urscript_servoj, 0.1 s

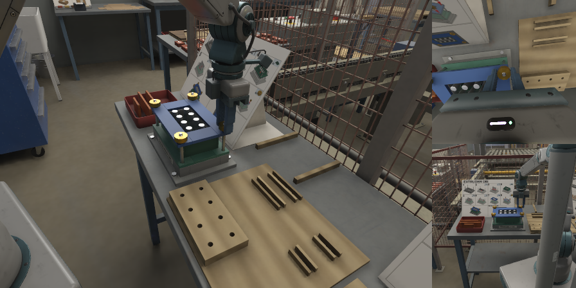R joints 35 31 34 98 -20 58 -150, 566 -86 116, 0 0 -100, -40 -92 0, 28. Torso joints 502. Base. Camera 143 -403 427, 64 51 -57, 64 -76 3
servoj([0.6068, 0.5333, 0.5964, 1.7057, -0.3443, 1.0142, -2.6231])
rq_move(189)
set_torso([0.502])
set_base([0.000, 0.000, 0.0000])

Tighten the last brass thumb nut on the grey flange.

servoj([0.5214, 0.5083, 0.4762, 1.7059, -0.2670, 0.9976, -2.1689])
rq_move(213)
